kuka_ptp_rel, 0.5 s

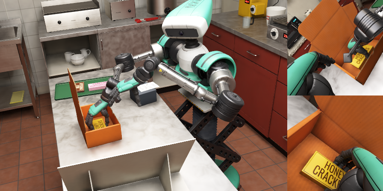R joints 91 12 -81 80 46 -82 70, 609 47 22, -1 1 -100, 100 -5 -1, 52, tips 15 12 125, 21 79 126, 4 79 125, -13 79 122, -27 76 109. L joints 93 66 -56 114 86 -75 17, 515 200 202, 9 -5 -99, -86 51 -11, 96, tips 15 12 123, 21 -104 125, 4 -106 126, -13 -107 122, -28 -103 103. Torso joints 203. Base. Camera 875 1300 842, -33 -82 -47, -91 40 -6

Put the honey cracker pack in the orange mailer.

R: PTP_REL {A1 -0.03, A2 0.09, A3 0.02, A4 0.05, A5 0.01, A6 0.02, A7 -0.04}
R: GRIP(57.3)
R: SET_thumb({thumb_x -0.4, thumb_y -15.6, thumb_z 1.2})
R: SET_index({index_x 0.2, index_y 10.7, index_z 0.6})
R: SET_middle({middle_x -0.1, middle_y 6.3, middle_z 0.5})
R: SET_ring({ring_x -0.3, ring_y 5.4, ring_z -0.1})
R: SET_little({little_x -0.1, little_y 3.6, little_z 0.0})
L: PTP_REL {A1 0.01, A2 -0.06, A3 -0.02, A4 -0.06, A5 -0.03, A6 -0.01, A7 0.00}
